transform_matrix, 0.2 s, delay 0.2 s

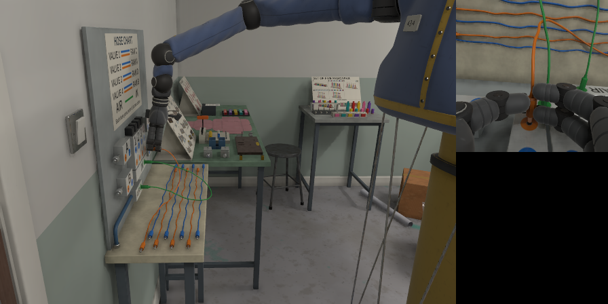R 839 -567 176, 15 -4 -99, 19 98 -1, 3, tips 0 -14 160, 15 10 161, -15 13 162. Base. Camera 870 772 606, -22 -92 -32, -97 23 1
matrix: -0.971 0.187 0.149 0.839 0.184 0.982 -0.035 -0.567 -0.153 -0.007 -0.988 0.176; gripper: 0.003; thumb: 0.000 -0.014 0.160; index: 0.015 0.010 0.161; middle: -0.015 0.013 0.162
base: 0.000 0.000 0.000

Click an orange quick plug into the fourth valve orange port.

matrix: -0.971 0.187 0.148 0.847 0.183 0.982 -0.036 -0.568 -0.153 -0.008 -0.988 0.176; gripper: 0.000; thumb: 0.000 0.005 0.146; index: 0.015 -0.004 0.152; middle: -0.015 -0.005 0.151
